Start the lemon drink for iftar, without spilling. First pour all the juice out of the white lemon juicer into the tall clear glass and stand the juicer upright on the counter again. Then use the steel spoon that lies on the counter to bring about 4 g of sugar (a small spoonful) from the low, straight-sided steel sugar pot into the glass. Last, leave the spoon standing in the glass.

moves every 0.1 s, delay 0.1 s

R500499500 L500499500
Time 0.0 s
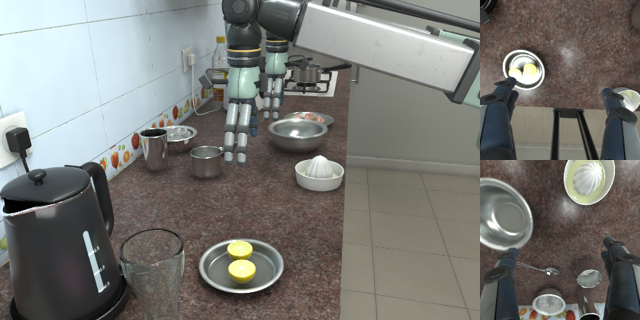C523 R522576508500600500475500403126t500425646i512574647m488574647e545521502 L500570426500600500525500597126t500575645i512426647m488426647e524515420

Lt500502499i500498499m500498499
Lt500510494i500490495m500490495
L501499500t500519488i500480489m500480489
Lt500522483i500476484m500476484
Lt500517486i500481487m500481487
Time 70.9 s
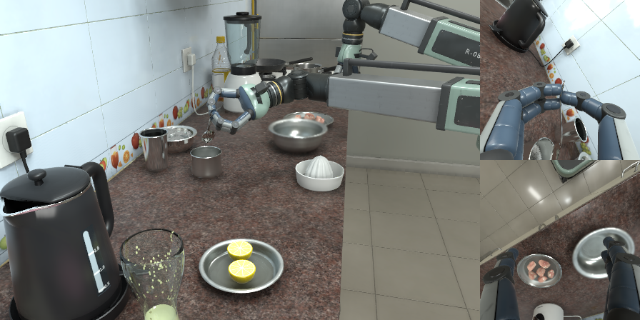C523 R579578553497600503434500425126t500425646i512574647m488574647e599523535 L480569468411518459459429557000t500508629i512496630m488495630e553557477

hold
hold
hold
hold
L497499503496501499500
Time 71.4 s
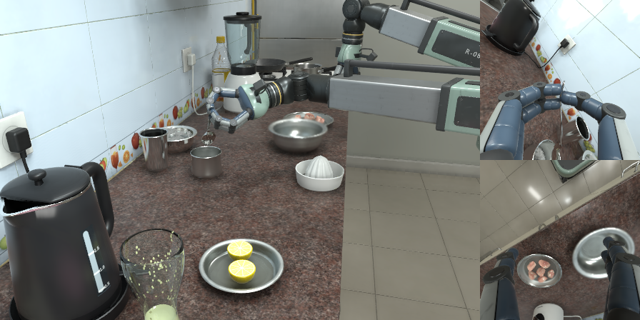C523 R579578553497600503434500425126t500425646i512574647m488574647e599523535 L479569468410516460460432561000t500508629i512496630m488495630e553557476

L495500507491502499500
L492501513486503498500
L490502516483504498500
L489505517482504498500
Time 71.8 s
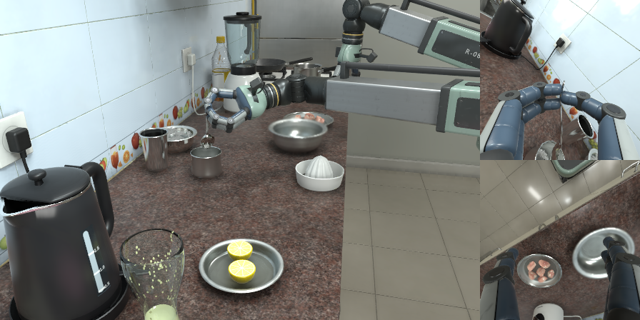C523 R579578553497600503434500425126t500425646i512574647m488574647e599523535 L477569471409513461461440570000t500508629i512496630m488495630e552559478

L490509517481504498500
L492514514483503498500
L494518510486503499500
L497521503493501500500
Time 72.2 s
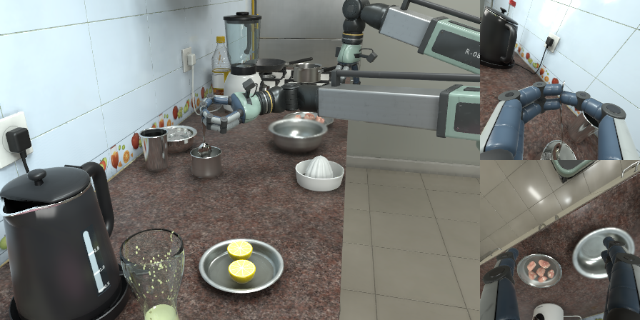C523 R579578553497600503434500425126t500425646i512574647m488574647e599523535 L474573477408507462463458583000t500508629i512496630m488495630e549565483

L499522496501500500500
L501520490509499501500
L501518486515498502500
L502517485518498503500
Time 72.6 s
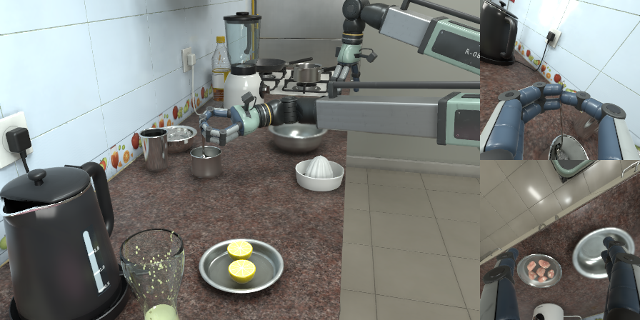C523 R579578553497600503434500425126t500425646i512574647m488574647e599523535 L474580476408507463463456582000t500508629i512496630m488495630e548572482

L502517486520497503500
L502518489520497503500
L502518492521497503500
L502517496520498503500
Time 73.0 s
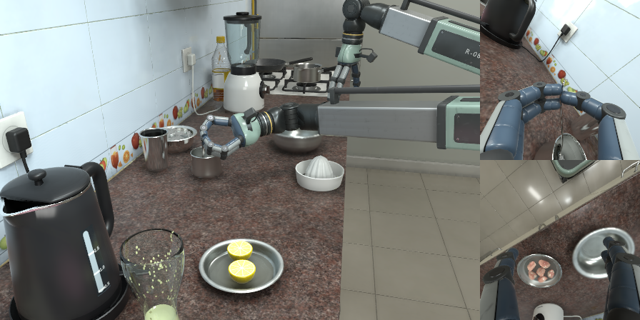C523 R579578553497600503434500425126t500425646i512574647m488574647e599523535 L474587471408513462463437568000t500508629i512496630m488495630e549575479

L502515498520498504500
L504511495519498504500
L505507489519497504500
L508503485520497504500
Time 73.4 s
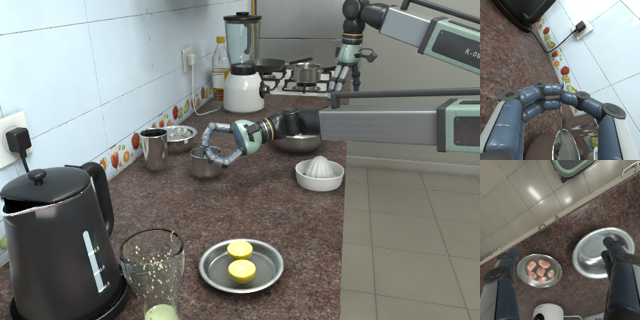C523 R579578553497600503434500425126t500425646i512574647m488574647e599523535 L475593470409517463465421549000t500508629i512496630m488495630e549577477

L509501484520497505500
L510499485520497505500
L511499487520497505500
L510499489520497505500
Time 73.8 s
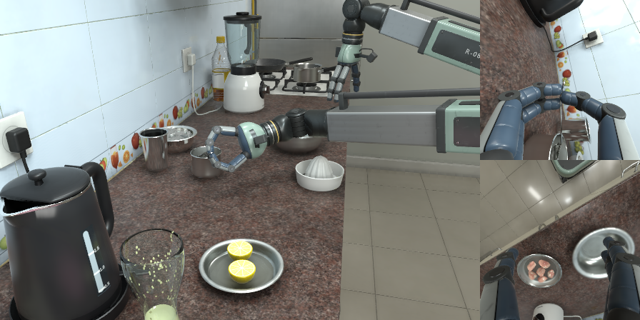C523 R579578553497600503434500425126t500425646i512574647m488574647e599523535 L478593465409521464468409527000t500508629i512496630m488495630e552576471

L509499491520498505500
L508499494520498505500
L507499496520498505500
L506499498520497505500
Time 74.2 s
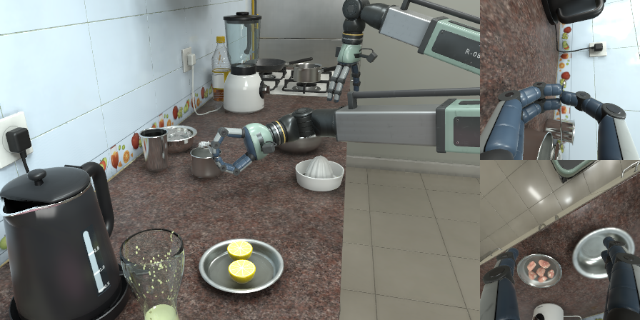C523 R579578553497600503434500425126t500425646i512574647m488574647e599523535 L482593462409524467474404503000t500508629i512496630m488495630e556574467

L504498496518496506500
L505497487514492505500
L506496476509488503500
L508494466505484502500
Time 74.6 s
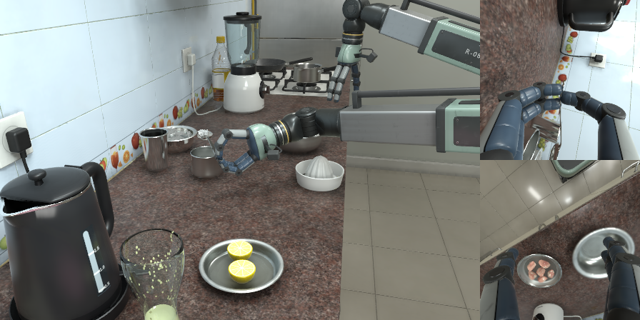C523 R579578553497600503434500425126t500425646i512574647m488574647e599523535 L483593459409525466481404481000t500508629i512496630m488495630e558573465

L510492459502481501500
L511490456500480501500
L511489454500479500500
L511487453500479500500
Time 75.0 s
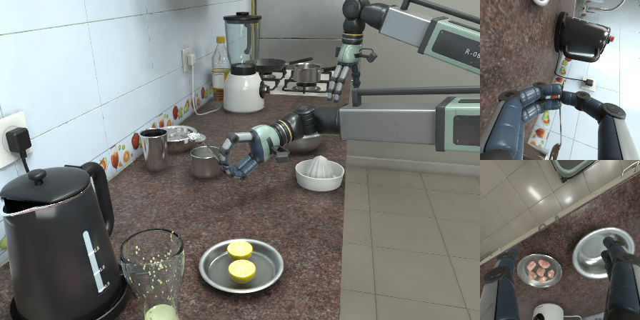C523 R579578553497600503434500425126t500425646i512574647m488574647e599523535 L487590445419525447487404475000t500508629i512496630m488495630e557571462

L510486453500479500500
L510485453499479500500
L510484453499479500500
L511484453500479500500
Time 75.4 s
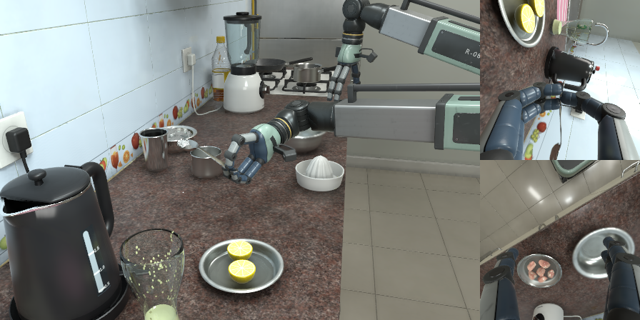C523 R579578553497600503434500425126t500425646i512574647m488574647e599523535 L491586428435524428493404473000t500508629i512496630m488495630e552568458

L511485452500480500500
L510485452500480500500
L510485452499480500500
L510487452499479501500
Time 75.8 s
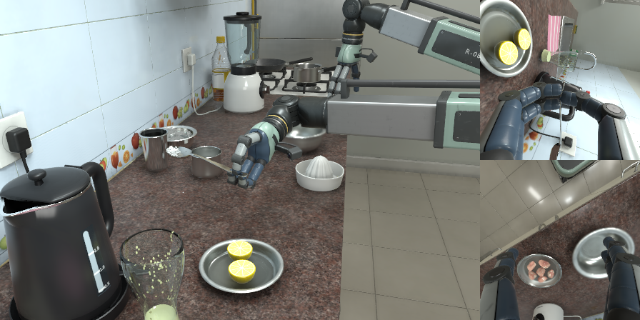C523 R579578553497600503434500425126t500425646i512574647m488574647e599523535 L495580410454524415500404472000t500508629i512496630m488495630e546563451

L510488452500480501500
L510490451500479501500
L510492451500479500500
L510496453500479500500
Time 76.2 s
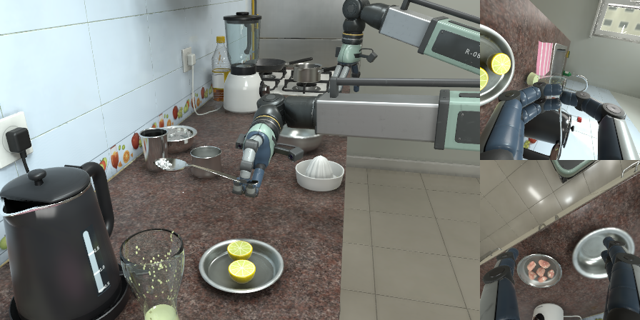C523 R579578553497600503434500425126t500425646i512574647m488574647e599523535 L500577393477524406508404474000t500508629i512496630m488495630e538560441

L509498455500480500500
L509501458499482500500
L508502460499483500500
L507504464500484500500
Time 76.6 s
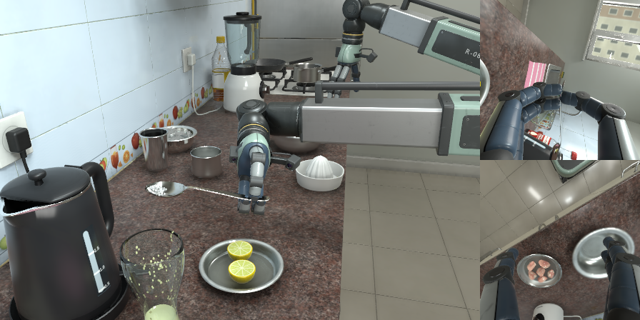C523 R579578553497600503434500425126t500425646i512574647m488574647e599523535 L503576377500523403513404477000t500508629i512496630m488495630e528560430

L506505468500485500500
L504506474500488500500
L503505481500491500500
L502503489
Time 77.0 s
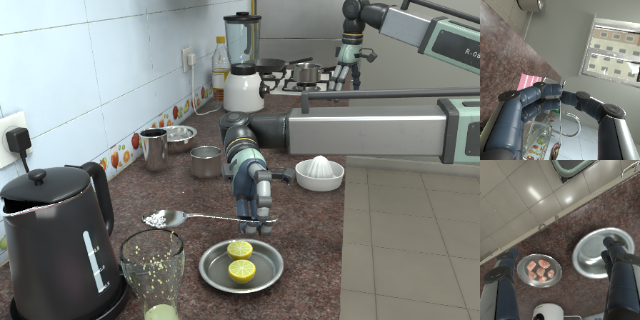C523 R579578553497600503434500425126t500425646i512574647m488574647e599523535 L506578366517523404517404480000t500508629i512496630m488495630e520562419

hold
hold
hold
hold
